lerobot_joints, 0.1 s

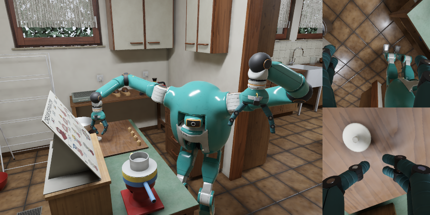R joints 122 131 -112 110 99 -76 -114, 307 -570 89, 1 1 -100, -41 91 1, 20, tips 0 -20 146, 12 18 146, -12 18 147. L joints 132 91 -72 97 -64 115 -43, 440 338 356, 0 -1 -100, 9 -100 1, 126, tips 0 75 145, 12 -74 147, -12 -74 147. Torso joints 401. Base. Camera 1262 377 685, -84 -43 -32, -45 89 -1
{"right_j1.pos": 121.7, "right_j2.pos": 131.4, "right_j3.pos": -112.3, "right_j4.pos": 109.6, "right_j5.pos": 98.5, "right_j6.pos": -76.4, "right_j7.pos": -113.8, "right_grip.pos": 16, "right_thumb_x.pos": 0.0, "right_thumb_y.pos": -19.5, "right_thumb_z.pos": 145.6, "right_index_x.pos": 11.5, "right_index_y.pos": 17.9, "right_index_z.pos": 146.3, "right_middle_x.pos": -11.5, "right_middle_y.pos": 17.9, "right_middle_z.pos": 146.6, "left_j1.pos": 132.3, "left_j2.pos": 90.8, "left_j3.pos": -72.3, "left_j4.pos": 96.7, "left_j5.pos": -64.1, "left_j6.pos": 114.6, "left_j7.pos": -43.3, "left_grip.pos": 100, "left_thumb_x.pos": 0.0, "left_thumb_y.pos": 75.1, "left_thumb_z.pos": 145.4, "left_index_x.pos": 11.5, "left_index_y.pos": -74.1, "left_index_z.pos": 146.5, "left_middle_x.pos": -11.5, "left_middle_y.pos": -74.1, "left_middle_z.pos": 146.5, "t1.pos": 400.7, "forward.pos": 0.0, "left.pos": 0.0, "turn_left.pos": 0.0}

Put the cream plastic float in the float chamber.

{"right_j1.pos": 121.2, "right_j2.pos": 132.8, "right_j3.pos": -114.8, "right_j4.pos": 104.2, "right_j5.pos": 98.6, "right_j6.pos": -74.3, "right_j7.pos": -120.5, "right_grip.pos": 17, "right_thumb_x.pos": 0.0, "right_thumb_y.pos": -20.1, "right_thumb_z.pos": 145.0, "right_index_x.pos": 11.5, "right_index_y.pos": 18.2, "right_index_z.pos": 146.4, "right_middle_x.pos": -11.5, "right_middle_y.pos": 18.2, "right_middle_z.pos": 146.7, "left_j1.pos": 132.2, "left_j2.pos": 90.8, "left_j3.pos": -72.4, "left_j4.pos": 96.8, "left_j5.pos": -64.2, "left_j6.pos": 114.5, "left_j7.pos": -43.3, "left_grip.pos": 100, "left_thumb_x.pos": 0.0, "left_thumb_y.pos": 75.1, "left_thumb_z.pos": 145.4, "left_index_x.pos": 11.5, "left_index_y.pos": -74.1, "left_index_z.pos": 146.5, "left_middle_x.pos": -11.5, "left_middle_y.pos": -74.1, "left_middle_z.pos": 146.5, "t1.pos": 401.1, "forward.pos": 0.0, "left.pos": 0.0, "turn_left.pos": 0.0}
